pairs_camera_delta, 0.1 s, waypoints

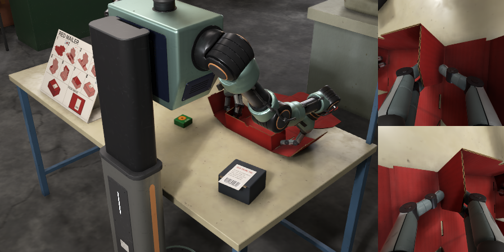R 352 58 1832, -58 66 48, -59 -74 31, 0, tips 0 -3 142, 12 15 149, -12 10 148. L 182 -39 1994, 2 100 -9, -58 9 81, 0, tips 0 4 142, 12 -14 148, -12 -8 148. Base. Camera 1048, -3 -85 -52

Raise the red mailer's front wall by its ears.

R: position x=-2 y=-5 z=-5 rotation rx=+2.4 ry=+3.0 rz=-1.6 grip=+10 thumb thumb_x=+0 thumb_y=-9 thumb_z=+1 index index_x=+0 index_y=+5 index_z=-1 middle middle_x=+0 middle_y=+7 middle_z=-1 | L: position x=-2 y=-5 z=-6 rotation rx=+2.3 ry=+0.0 rz=-3.5 grip=+11 thumb thumb_x=+0 thumb_y=+9 thumb_z=+1 index index_x=+0 index_y=-5 index_z=-1 middle middle_x=+0 middle_y=-8 middle_z=-1 | base forward=+0 left=-1 turn_left=+0.0
